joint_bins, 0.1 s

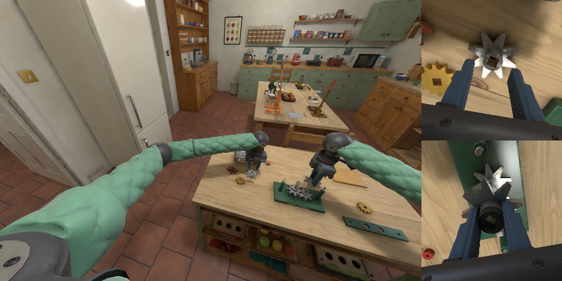R joints 60 55 -64 112 75 -97 -38, 712 -299 958, 0 0 -100, -100 -2 0, 25. L joints 65 22 -76 90 66 -93 76, 797 -30 861, 0 0 -100, 20 -98 0, 40. Torso joints 724. Base. Camera 149 23 1499, 77 25 -58, 31 -95 -1

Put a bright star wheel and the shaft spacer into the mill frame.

127 128 128 128 127 129 128 1 128 128 128 128 128 128 128 92 128 128 128 128
